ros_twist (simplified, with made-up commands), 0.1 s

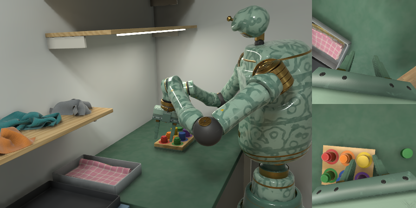R 456 -219 78, 38 -1 -92, -6 -100 -1, 48. L 470 164 151, 21 0 -98, -98 0 -21, 51. Base. Camera 331 1336 579, 13 -96 -24, -99 -12 -5

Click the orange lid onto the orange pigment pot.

right_twist: {linear: {x: 0.090, y: -0.098, z: 0.039}, angular: {x: -0.02, y: -0.07, z: -0.12}}
right_gripper: {position: 0.051}
left_twist: {linear: {x: 0.000, y: 0.000, z: 0.000}, angular: {x: 0.00, y: 0.00, z: 0.00}}
left_gripper: {position: 0.051}
cmd_vel: {linear: {x: 0.000, y: 0.000}, angular: {z: 0.00}}
